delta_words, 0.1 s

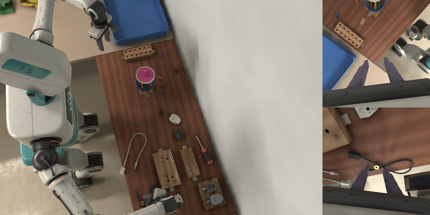R 11 1474 71, -37 93 7, -18 0 -98, 45. L -209 1283 830, 0 100 0, -43 0 -90, 51. Base. Camera 1514, 6 93 36, 100 -6 0

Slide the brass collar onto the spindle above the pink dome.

R left 6 down 14 tipaway 0 L right 0 B500500500
